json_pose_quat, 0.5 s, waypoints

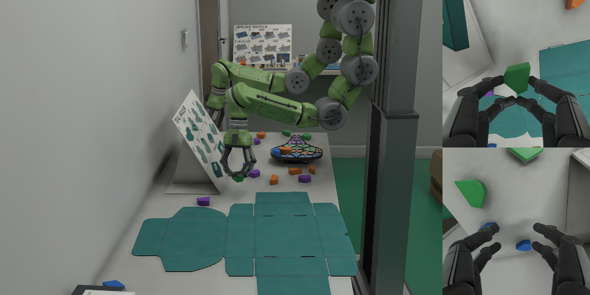R 560 -273 72, 21 -7 -97, 34 94 0, 57, tips 18 -36 147, 18 37 146, -18 36 146, -18 -36 146. L 456 296 85, 6 22 -97, -96 27 0, 36, tips 19 26 147, 18 -27 147, -18 -7 141, -18 7 141. Base. Camera 440 1956 769, 4 -94 -34, -100 -3 -3
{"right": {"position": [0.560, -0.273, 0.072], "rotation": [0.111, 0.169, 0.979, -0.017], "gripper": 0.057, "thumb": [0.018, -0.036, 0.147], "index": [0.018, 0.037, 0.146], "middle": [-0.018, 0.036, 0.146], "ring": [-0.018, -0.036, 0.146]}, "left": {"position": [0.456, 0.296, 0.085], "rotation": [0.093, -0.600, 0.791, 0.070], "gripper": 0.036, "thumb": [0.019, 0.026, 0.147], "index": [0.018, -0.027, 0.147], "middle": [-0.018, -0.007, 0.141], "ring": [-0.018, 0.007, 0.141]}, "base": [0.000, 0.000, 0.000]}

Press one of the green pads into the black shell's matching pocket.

{"right": {"position": [0.662, -0.291, 0.054], "rotation": [0.115, 0.064, 0.991, -0.009], "thumb": [0.019, -0.037, 0.147], "index": [0.018, 0.036, 0.146], "middle": [-0.018, 0.036, 0.147], "ring": [-0.018, -0.036, 0.147]}, "left": {"position": [0.457, 0.296, 0.086], "rotation": [0.092, -0.595, 0.795, 0.070], "gripper": 0.022, "thumb": [0.019, 0.011, 0.142], "index": [0.018, -0.005, 0.140], "middle": [-0.018, -0.006, 0.141], "ring": [-0.018, 0.005, 0.140]}}
